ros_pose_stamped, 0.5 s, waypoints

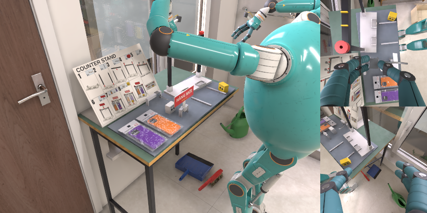R 385 -339 244, 48 47 -74, 70 -71 0, 100, tips 0 -59 146, 12 58 147, -12 58 147. L 490 133 301, -3 -27 -96, -99 15 -1, 17, tips 0 18 145, 12 -17 147, -12 -17 147. Base. Camera -206 1001 713, 56 -61 -55, -75 -66 -3
right_pose: {position: {x: 0.3845, y: -0.3386, z: 0.2441}, orientation: {x: -0.863, y: -0.357, z: -0.332, w: 0.134}}
right_gripper: {position: 0.1003}
right_thumb: {thumb_x: 0.0000, thumb_y: -0.0591, thumb_z: 0.1457}
right_index: {index_x: 0.0115, index_y: 0.0584, index_z: 0.1469}
right_middle: {middle_x: -0.0115, middle_y: 0.0582, middle_z: 0.1471}
left_pose: {position: {x: 0.4905, y: 0.1327, z: 0.3007}, orientation: {x: 0.644, y: -0.753, z: 0.093, w: 0.102}}
left_gripper: {position: 0.0173}
left_thumb: {thumb_x: 0.0000, thumb_y: 0.0177, thumb_z: 0.1447}
left_index: {index_x: 0.0115, index_y: -0.0168, index_z: 0.1466}
left_middle: {middle_x: -0.0115, middle_y: -0.0167, middle_z: 0.1465}
base: {forward: 0.0000, left: 0.0000, turn_left: 0.000}

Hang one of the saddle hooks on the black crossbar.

right_pose: {position: {x: 0.3847, y: -0.3386, z: 0.2437}, orientation: {x: -0.863, y: -0.357, z: -0.332, w: 0.135}}
right_gripper: {position: 0.1008}
right_thumb: {thumb_x: 0.0000, thumb_y: -0.0586, thumb_z: 0.1459}
right_index: {index_x: 0.0115, index_y: 0.0583, index_z: 0.1468}
right_middle: {middle_x: -0.0115, middle_y: 0.0586, middle_z: 0.1470}
left_pose: {position: {x: 0.5269, y: 0.0389, z: 0.3398}, orientation: {x: 0.661, y: -0.742, z: 0.080, w: 0.081}}
left_gripper: {position: 0.0029}
left_thumb: {thumb_x: 0.0000, thumb_y: 0.0070, thumb_z: 0.1411}
left_index: {index_x: 0.0115, index_y: -0.0074, index_z: 0.1435}
left_middle: {middle_x: -0.0115, middle_y: -0.0073, middle_z: 0.1435}
base: {forward: -0.0001, left: -0.0001, turn_left: 0.000}
